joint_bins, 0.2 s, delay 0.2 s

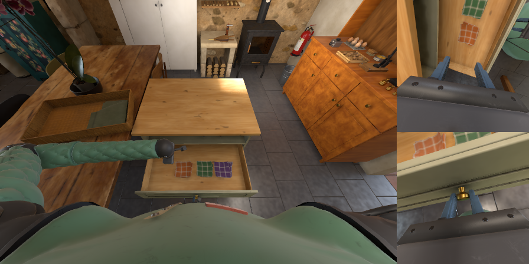R joints -22 9 -44 83 -59 -42 81, 301 15 466, 67 0 -75, -1 -100 0, 30. L joints 44 52 -90 131 29 -81 -6, 473 159 851, 26 -1 -96, -96 1 -26, 58. Torso joints 853. Base. Head 0 55. Camera 126 4 1602, 57 0 -82, 0 -100 0

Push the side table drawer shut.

134 126 130 125 133 128 122 0 128 128 128 128 128 128 128 136 128 128 128 128 128 128
